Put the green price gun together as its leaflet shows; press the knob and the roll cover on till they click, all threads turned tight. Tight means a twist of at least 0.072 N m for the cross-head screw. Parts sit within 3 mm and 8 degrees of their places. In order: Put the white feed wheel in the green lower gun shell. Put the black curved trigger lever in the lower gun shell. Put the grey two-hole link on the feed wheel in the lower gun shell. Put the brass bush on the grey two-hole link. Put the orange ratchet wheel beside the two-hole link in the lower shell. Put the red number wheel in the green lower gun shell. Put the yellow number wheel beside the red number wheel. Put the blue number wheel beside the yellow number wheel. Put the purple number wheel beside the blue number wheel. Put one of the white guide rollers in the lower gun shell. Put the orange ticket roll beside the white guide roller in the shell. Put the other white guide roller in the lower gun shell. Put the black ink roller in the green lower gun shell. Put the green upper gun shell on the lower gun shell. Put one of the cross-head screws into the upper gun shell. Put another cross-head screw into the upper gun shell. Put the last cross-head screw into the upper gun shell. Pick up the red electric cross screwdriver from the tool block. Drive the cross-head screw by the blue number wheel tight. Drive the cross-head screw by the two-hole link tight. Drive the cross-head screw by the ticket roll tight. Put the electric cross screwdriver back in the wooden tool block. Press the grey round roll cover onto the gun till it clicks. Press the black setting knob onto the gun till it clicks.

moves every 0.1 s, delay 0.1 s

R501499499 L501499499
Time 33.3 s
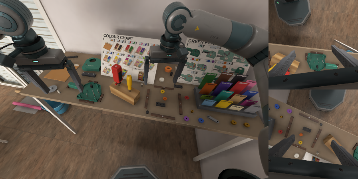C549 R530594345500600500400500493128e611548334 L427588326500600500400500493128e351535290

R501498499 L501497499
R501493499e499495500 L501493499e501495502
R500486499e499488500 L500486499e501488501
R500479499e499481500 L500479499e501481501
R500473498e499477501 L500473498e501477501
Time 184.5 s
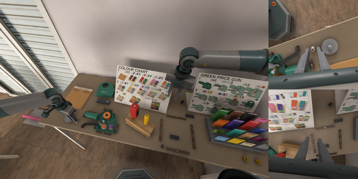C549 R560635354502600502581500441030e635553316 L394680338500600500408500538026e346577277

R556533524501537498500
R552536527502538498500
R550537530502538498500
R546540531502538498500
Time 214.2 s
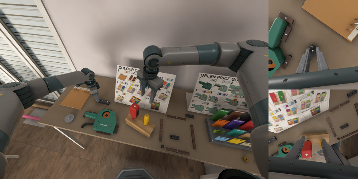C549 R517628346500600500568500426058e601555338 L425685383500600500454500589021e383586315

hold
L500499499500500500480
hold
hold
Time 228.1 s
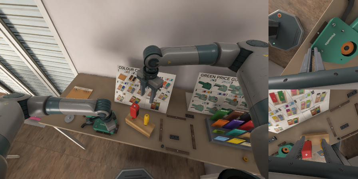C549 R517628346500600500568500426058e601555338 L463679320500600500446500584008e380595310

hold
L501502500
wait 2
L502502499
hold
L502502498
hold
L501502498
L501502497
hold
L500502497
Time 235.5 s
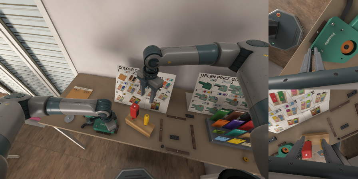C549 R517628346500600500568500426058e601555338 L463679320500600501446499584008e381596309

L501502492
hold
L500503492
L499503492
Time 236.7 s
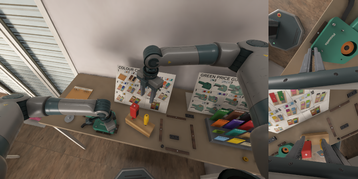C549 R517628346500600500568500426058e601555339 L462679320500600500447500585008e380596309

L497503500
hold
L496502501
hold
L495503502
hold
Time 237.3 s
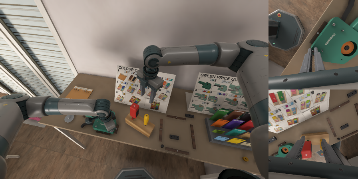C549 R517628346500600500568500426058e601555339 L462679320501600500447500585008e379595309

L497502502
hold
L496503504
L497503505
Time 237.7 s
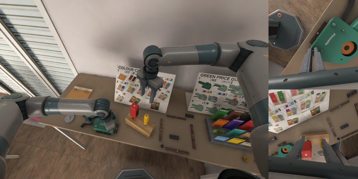C549 R516628346500600500568500426058e601555339 L462679321501600499447501585008e379595309

hold
L498502505
L499502505
L499502504
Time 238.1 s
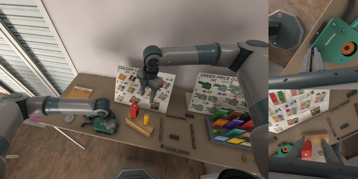C549 R516628347500600500568500426058e601555339 L462679321501600499447501585008e379595310

L500502502
L500502501
L500502499
L500502498
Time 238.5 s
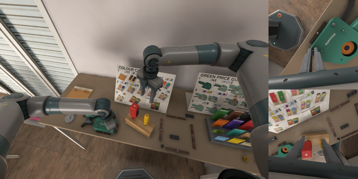C549 R517628347500600500568500426058e601555339 L462679321500600499446501584008e380596309

L500502497
L500502496
hold
hold
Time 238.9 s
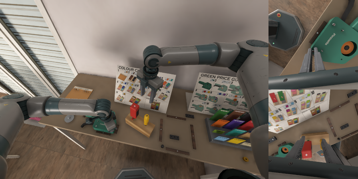C549 R517628346500600500568500426058e601555338 L462679320500600500447500584008e380596309

L500502497
L501502498
L501502497
L501503496
L501503497
L500502497500501500500
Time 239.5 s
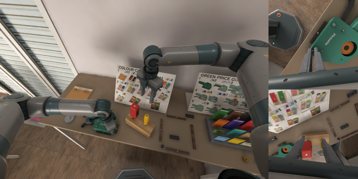C549 R517628346500600500568500426058e601555338 L462679320500600501446499584008e380596309

L500502497500502500500
L501503497
L500503497499498500500
L500502497499496500500
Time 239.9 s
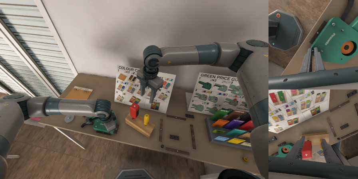C549 R517628346500600500568500426058e601555338 L462679320500600501447499585008e380596309

hold
L500503497499501500500
L500503497499504500500
L499502497
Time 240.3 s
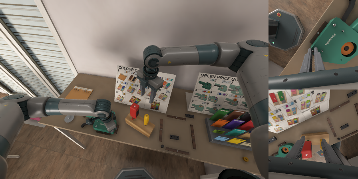C549 R517628346500600500568500426058e601555338 L462679320500600501447499585008e380596309

L499502498500500500500
L500503498500497500500
L500503498500496500500
L499502498500499500500
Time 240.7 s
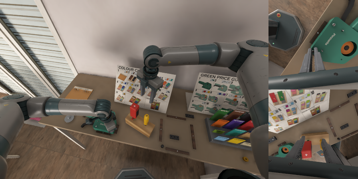C549 R517628346500600500568500426058e601555338 L462679320500600501446499584008e380596309

L499502499499502500500
L500503499499503500500
L500503499500501500500
L500502498500498500500
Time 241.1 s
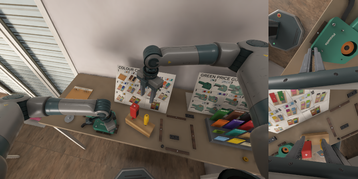C549 R517628346500600500568500426058e601555339 L462679320500600500447500585008e380596309

L500502499500497500500
L501502499500498500500
L500503498500502500500
L500502498500503500500
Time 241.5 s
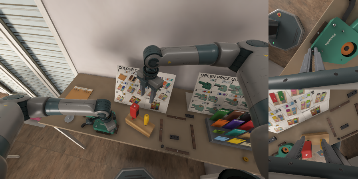C549 R517628346500600500568500426058e601555338 L462679320500600500446500584008e380596309

hold
L500502498500498500500
L499503498500496500500
L499503498500497500500
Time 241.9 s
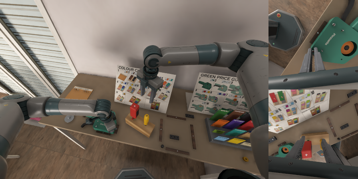C549 R517628346500600500568500426058e601555338 L462679320500600501446500584008e380596308

L499502498500501500500
L498502499500504500500
L498502499499503500500
L499503499499499500500
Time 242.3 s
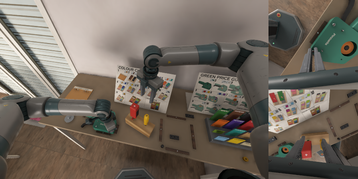C549 R517628346500600500568500426058e601555338 L462679320501600501448500585008e379596308

L499502500500496500500
L498502500
L499503501500500501500
L500503500500503501500
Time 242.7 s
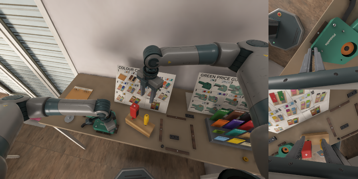C549 R517628346500600500568500426058e601555339 L462679320501600500446500584008e379596308

L500502500
L500502501500500500500
L500502500500497500500
L501502499
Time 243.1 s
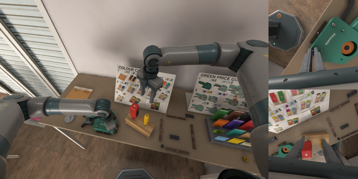C549 R517628346500600500568500426058e601555339 L463679320500600500447500584008e380596309

L501502499501499500500
L500503498501502500500
L500502497500503500500
L500502497500501500500
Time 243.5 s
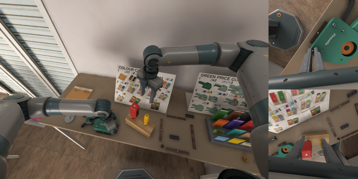C549 R517628346500600500568500426058e601555338 L463679320500600501447499585008e380597309

L500502497500498500500
L499502496500497500500
L498503496
L498502496499502500500
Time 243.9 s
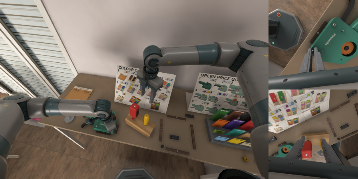C549 R517628346500600500568500426058e601555338 L462679320500600501445499584008e380597308

hold
hold
L499502498
hold
hold
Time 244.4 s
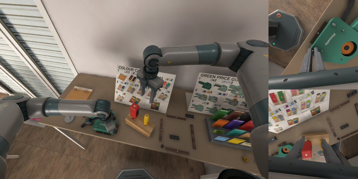C549 R517628346500600500568500426058e601555338 L462679320500600501447500585008e379596308

L500499499500500500500
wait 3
L500499499500500500510
L500499499500500500505
hold
hold
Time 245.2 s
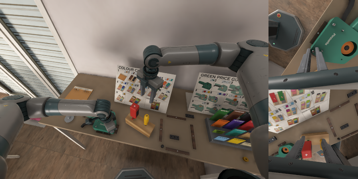C549 R517628346500600500568500426058e601555338 L462679320500600500447500585013e380597308

L500498499
L499490499500499500500
L498480500499499500500
L496469510
L492465524499499501508
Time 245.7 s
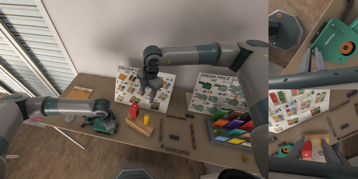C549 R517628346500600500568500426058e601555338 L462675320501600500447500585013e378594309

L488468544
L484476559
L482486568
L481494572e505483511
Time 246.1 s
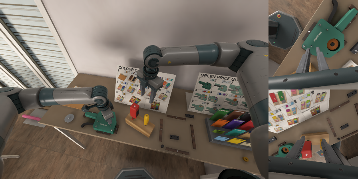C549 R517628346500600500568500426058e601555338 L457666335500600499446501584021e377585312

L480502573501499500500e510489512
L480509572e514494512
L480516569e519501512
L480523564e523505513
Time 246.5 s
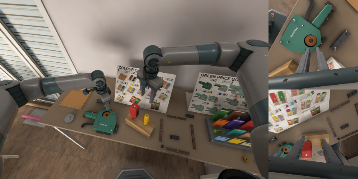C549 R517628346500600500568500426058e601555338 L451667360500600498445501584021e382582316

L483529552e524511511
L487531539
L492528523
L496522511
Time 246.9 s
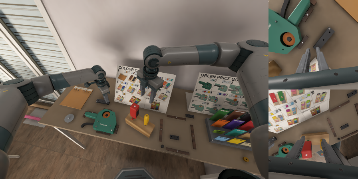C549 R517628346500600500568500426058e601555338 L445676377500600498445502584021e389586319

L499514502
L500507499
hold
hold
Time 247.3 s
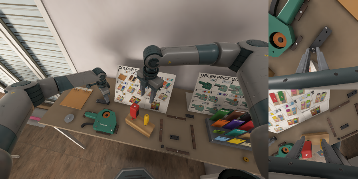C549 R517628346500600500568500426058e601555338 L445681379500600499445501584021e390588319

hold
L500502499
L500505499501501500500
L500508499
L500509499
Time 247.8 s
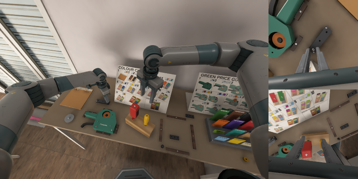C549 R517628346500600500568500426058e601555338 L444682379500600500446500584021e390589319

L500507499
hold
L500501498
L500500498
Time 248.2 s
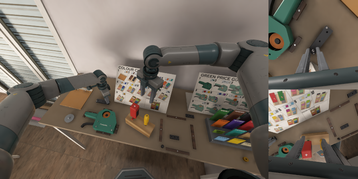C549 R517628346500600500568500426058e601555338 L444685379500600500446500584021e391590319

L500500498500500500479
hold
L500499499
hold
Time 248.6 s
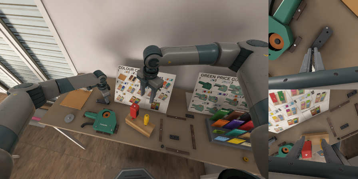C549 R517628346500600500568500426058e601555338 L444685379500600500446500584008e391590319

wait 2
L500486499
L501472498
L504458491
L509454480500500499500
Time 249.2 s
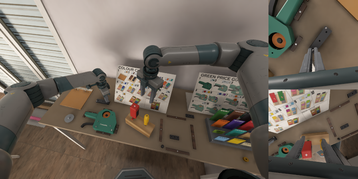C549 R517628346500600500568500426058e601555338 L445678378500600500446499584008e388587318

L517457463e484480498
L524465448
L529478439
L530492436
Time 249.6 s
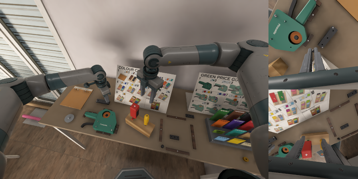C549 R517628346500600500568500426058e601555338 L452665364500600502446499584008e382581317

L526507445
L520519456
L513523472
L507520485
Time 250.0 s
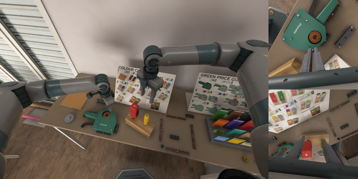C549 R517628346500600500568500426058e601555338 L459670349500600500446500584008e382586315

L503512494
hold
hold
hold
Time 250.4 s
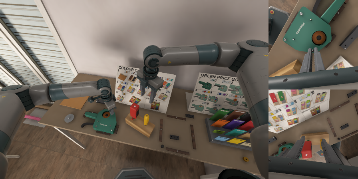C549 R517628346500600500568500426058e601555338 L460673347501600500446500584008e383589315

hold
L500500499
hold
L500502499500500501500
L500504499
L500506499
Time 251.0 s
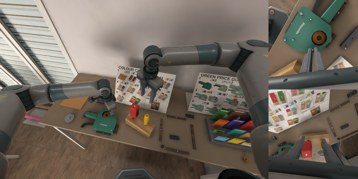C549 R517628346500600500568500426058e601555338 L460674347500600500446500584008e383589315

L500506499
L500506499
L500504499
L500503499
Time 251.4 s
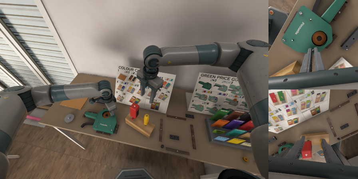C549 R517628346500600500568500426058e601555338 L460676347500600500446500584008e384590314

L500502499
L500503499
L500504499
L500505499
